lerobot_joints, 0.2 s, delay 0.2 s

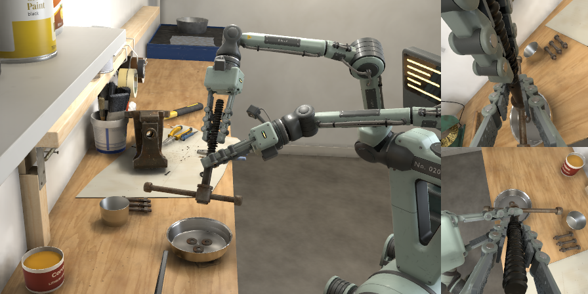R joints 148 -8 126 72 65 85 -66, 638 -343 235, 49 31 -82, 37 -92 -12, 24. L joints 133 -16 -119 67 -98 31 -146, 670 -320 180, 76 -51 -40, -64 -50 -59, 19. Torso joints 253. Camera 1445 455 678, -66 -64 -39, -71 71 5
{"right_j1.pos": 147.9, "right_j2.pos": -8.2, "right_j3.pos": 126.1, "right_j4.pos": 72.0, "right_j5.pos": 64.6, "right_j6.pos": 85.5, "right_j7.pos": -66.2, "right_grip.pos": 21, "left_j1.pos": 133.4, "left_j2.pos": -15.7, "left_j3.pos": -118.8, "left_j4.pos": 66.6, "left_j5.pos": -98.5, "left_j6.pos": 31.1, "left_j7.pos": -145.7, "left_grip.pos": 16, "t1.pos": 253.1}

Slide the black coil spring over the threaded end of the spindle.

{"right_j1.pos": 147.5, "right_j2.pos": -8.6, "right_j3.pos": 126.4, "right_j4.pos": 72.7, "right_j5.pos": 65.1, "right_j6.pos": 84.6, "right_j7.pos": -66.6, "right_grip.pos": 33, "left_j1.pos": 133.9, "left_j2.pos": -15.5, "left_j3.pos": -119.0, "left_j4.pos": 67.2, "left_j5.pos": -99.5, "left_j6.pos": 30.9, "left_j7.pos": -144.5, "left_grip.pos": 0, "t1.pos": 253.5}
